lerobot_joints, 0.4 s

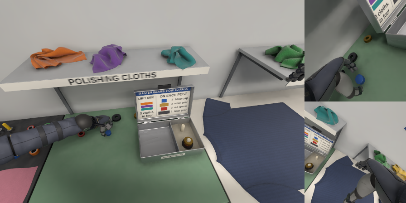R joints 30 89 6 113 89 -89 23, 428 -435 448, 0 0 -100, 100 0 0, 96, tips 15 -12 123, 21 106 124, 4 106 125, -13 107 122, -28 104 102. L joints 58 52 -85 92 40 -41 48, 580 256 38, 0 0 -100, -98 19 0, 50, tips 15 -14 124, 24 -79 125, 6 -79 125, -10 -40 66, -22 -39 60. Torso joints 761. Head 0 43. Camera 133 0 678, 73 0 -68, 0 -100 0
{"right_j1.pos": 29.9, "right_j2.pos": 89.4, "right_j3.pos": 6.2, "right_j4.pos": 113.5, "right_j5.pos": 89.1, "right_j6.pos": -89.4, "right_j7.pos": 23.5, "right_grip.pos": 100, "right_thumb_x.pos": 14.9, "right_thumb_y.pos": -12.0, "right_thumb_z.pos": 123.1, "right_index_x.pos": 21.1, "right_index_y.pos": 105.6, "right_index_z.pos": 124.2, "right_middle_x.pos": 3.9, "right_middle_y.pos": 106.3, "right_middle_z.pos": 125.3, "right_ring_x.pos": -12.5, "right_ring_y.pos": 106.7, "right_ring_z.pos": 121.6, "right_little_x.pos": -28.2, "right_little_y.pos": 104.4, "right_little_z.pos": 102.2, "left_j1.pos": 57.6, "left_j2.pos": 52.0, "left_j3.pos": -85.2, "left_j4.pos": 91.7, "left_j5.pos": 40.5, "left_j6.pos": -41.1, "left_j7.pos": 48.4, "left_grip.pos": 52, "left_thumb_x.pos": 15.0, "left_thumb_y.pos": -14.3, "left_thumb_z.pos": 124.1, "left_index_x.pos": 23.7, "left_index_y.pos": -78.9, "left_index_z.pos": 125.1, "left_middle_x.pos": 6.1, "left_middle_y.pos": -79.3, "left_middle_z.pos": 124.9, "left_ring_x.pos": -10.1, "left_ring_y.pos": -40.5, "left_ring_z.pos": 66.3, "left_little_x.pos": -21.5, "left_little_y.pos": -39.0, "left_little_z.pos": 59.5, "t1.pos": 761.2, "pan.pos": 0.0, "tilt.pos": 43.0}

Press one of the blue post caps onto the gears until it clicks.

{"right_j1.pos": 29.9, "right_j2.pos": 89.4, "right_j3.pos": 6.2, "right_j4.pos": 113.5, "right_j5.pos": 89.1, "right_j6.pos": -89.4, "right_j7.pos": 23.5, "right_grip.pos": 100, "right_thumb_x.pos": 14.9, "right_thumb_y.pos": -12.0, "right_thumb_z.pos": 123.1, "right_index_x.pos": 21.1, "right_index_y.pos": 105.6, "right_index_z.pos": 124.3, "right_middle_x.pos": 3.9, "right_middle_y.pos": 106.3, "right_middle_z.pos": 125.3, "right_ring_x.pos": -12.6, "right_ring_y.pos": 106.7, "right_ring_z.pos": 121.6, "right_little_x.pos": -28.2, "right_little_y.pos": 104.3, "right_little_z.pos": 102.2, "left_j1.pos": 56.0, "left_j2.pos": 50.9, "left_j3.pos": -85.2, "left_j4.pos": 89.5, "left_j5.pos": 39.1, "left_j6.pos": -39.4, "left_j7.pos": 48.7, "left_grip.pos": 52, "left_thumb_x.pos": 15.2, "left_thumb_y.pos": -13.9, "left_thumb_z.pos": 124.2, "left_index_x.pos": 23.6, "left_index_y.pos": -78.8, "left_index_z.pos": 125.2, "left_middle_x.pos": 6.0, "left_middle_y.pos": -79.5, "left_middle_z.pos": 125.0, "left_ring_x.pos": -10.1, "left_ring_y.pos": -40.5, "left_ring_z.pos": 65.8, "left_little_x.pos": -21.1, "left_little_y.pos": -39.4, "left_little_z.pos": 59.3, "t1.pos": 761.2, "pan.pos": 0.0, "tilt.pos": 43.0}
